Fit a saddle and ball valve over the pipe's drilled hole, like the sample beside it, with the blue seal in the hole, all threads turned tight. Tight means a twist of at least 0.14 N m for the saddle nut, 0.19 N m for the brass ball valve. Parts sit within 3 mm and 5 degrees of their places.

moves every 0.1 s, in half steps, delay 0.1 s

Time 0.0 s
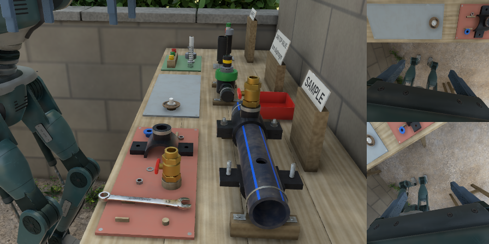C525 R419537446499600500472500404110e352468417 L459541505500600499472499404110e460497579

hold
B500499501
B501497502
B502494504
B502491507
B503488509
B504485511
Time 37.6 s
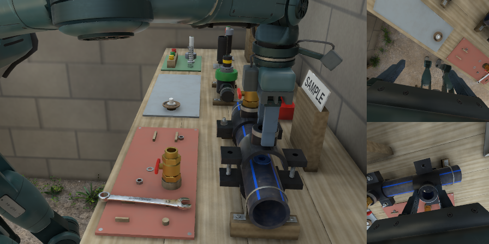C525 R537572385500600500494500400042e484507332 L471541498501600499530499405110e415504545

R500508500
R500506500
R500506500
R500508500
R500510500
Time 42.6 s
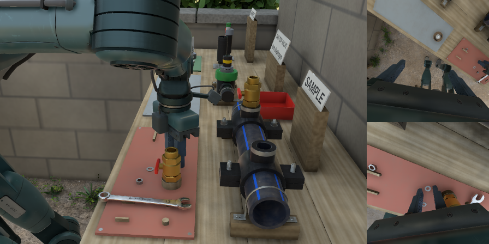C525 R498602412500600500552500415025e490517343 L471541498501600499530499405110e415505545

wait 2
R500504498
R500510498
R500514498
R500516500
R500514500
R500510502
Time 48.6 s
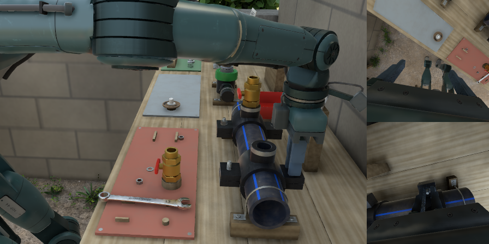C525 R551588383500600500495500400014e489517343 L471541498501600499530499405110e415505545

hold
hold
R500504500500500500510
R500504500500500500507
hold
hold
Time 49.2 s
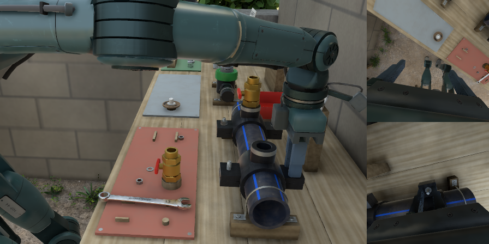C525 R551588384500600500495500400024e490517343 L471541498501600499530499405110e415505545

hold
hold
hold
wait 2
R500488500
R498468500e498478498
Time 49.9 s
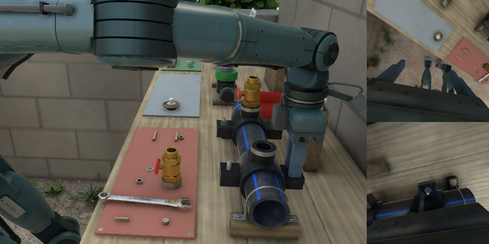C525 R551588384500600500495500400021e490517343 L471541498501600499530499405110e415505545

R490436503
R477416508500500500504
R454416519
R435428526
R418448533
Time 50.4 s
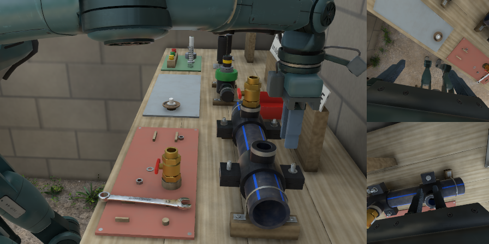C525 R546573386500600500495500400025e487509339 L471541498501600499530499405110e415505545

R406468536
R401490539e482480474
R401504539
R401518539
R403528539
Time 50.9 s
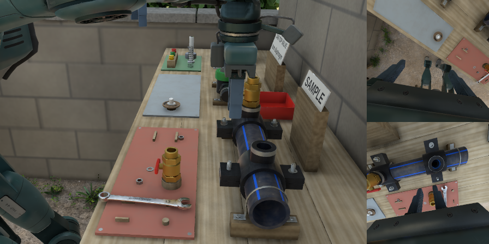C525 R522565395501600500495500400025e482503332 L471541498501600499530499405110e415505545

R407540538
R411550538
R418560533e511506519
R424570530
R435578528
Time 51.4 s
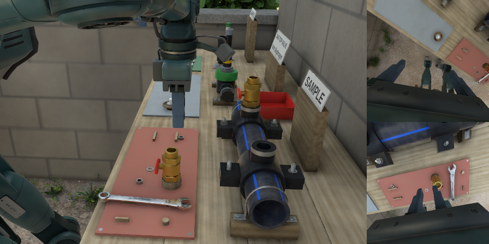C525 R499575404500600500495500400025e483504333 L471541498501600499530499405110e415505545

R445586524
R462584516
R477576510
R488556504
R496534501
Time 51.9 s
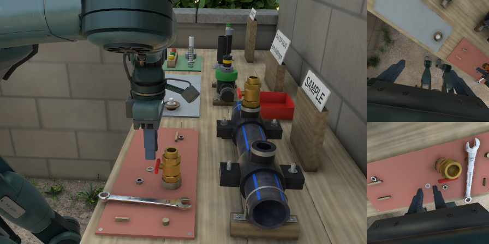C525 R485596410500600499495499400025e488513341 L471541498501600499530499405110e415505545

R500516500
hold
hold
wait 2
R500504500
R498508500
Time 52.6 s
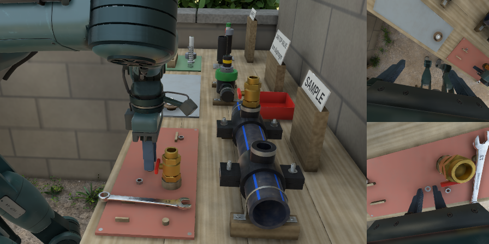C525 R484602410500600500495500400025e489515342 L471541498501600499530499405110e415505545

R498514500
R500516500
R500512500
R500508500
R500506500
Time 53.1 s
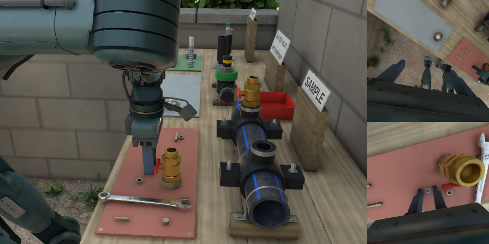C525 R484605410500600500495500400025e489517343 L471541498501600499530499405110e415505545

R500506500502500500500
R500506500502500500475
hold
hold
R501506504
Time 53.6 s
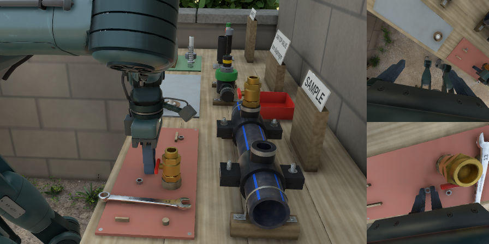C525 R484605410500600500495500400014e489517342 L470541497501600499530499405110e415505545

hold
hold
R500488500e498488502
R502466498
R509432493
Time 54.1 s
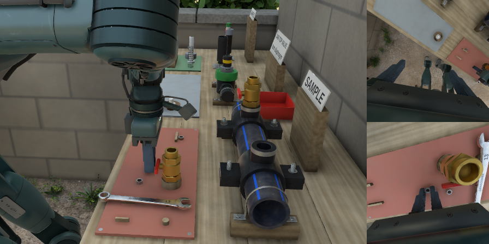C525 R484603410500600500495500400014e489516343 L471541498500600499530499405110e415505545

R520408485
R539404476
R555412463
R574432452e473478457
R585452445e476486461
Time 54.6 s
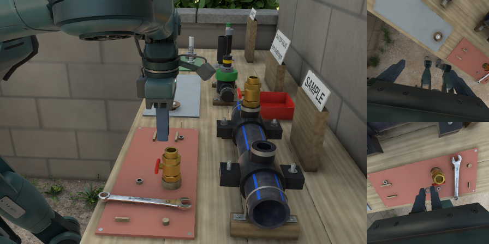C525 R492583405500600501495501400014e484507333 L471541498501600499530499405110e415505545

R592474440
R594490439
R589504444
R576510452
R553514466498500498500
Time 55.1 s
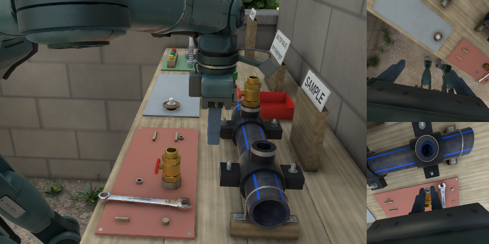C525 R517577389499600501495501400014e479507325 L471541498501600499530499405110e415505545

R531514479
R513510492
hold
hold
hold
hold
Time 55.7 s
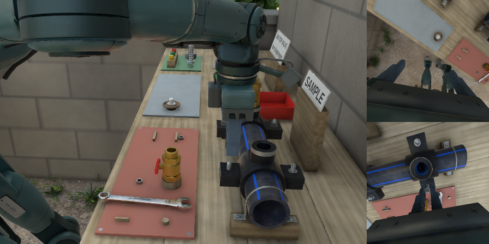C525 R523579385500600500495500400014e480509325 L471541498501600499530499405110e415505545

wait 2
R498502500
R496506501
R494510501
R496510501500502500500
R500510500
R502510500
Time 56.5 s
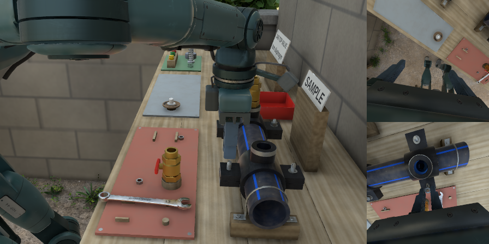C525 R522581385500600500494500400014e480510325 L471541498501600499530499405110e415505545

R500510500
R500510500
R500510500
R500508500
R500508500
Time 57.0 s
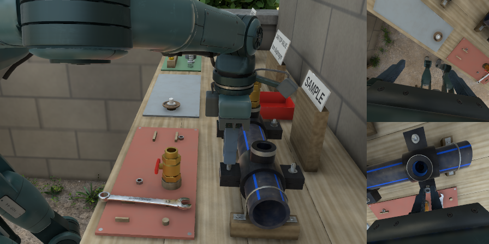C525 R522584385500600500494500400014e480511325 L471541498501600499530499405110e415505545

R500506500
R500506500
R500508500
R500510500
R500510500
